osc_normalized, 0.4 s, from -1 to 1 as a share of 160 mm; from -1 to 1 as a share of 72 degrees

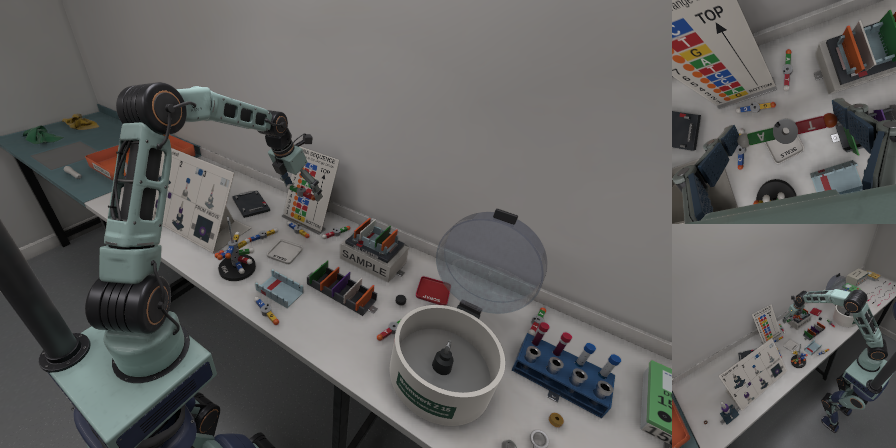R 657 114 1072, 39 -4 -92, -7 -100 1, 125. Base. Camera -128 -575 1687, 66 47 -58, 59 -81 2

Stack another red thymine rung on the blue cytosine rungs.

[-0.091, 0.057, 0.013, 0.000, 0.000, -0.007, -0.68, 0.000, 0.000, 0.000]
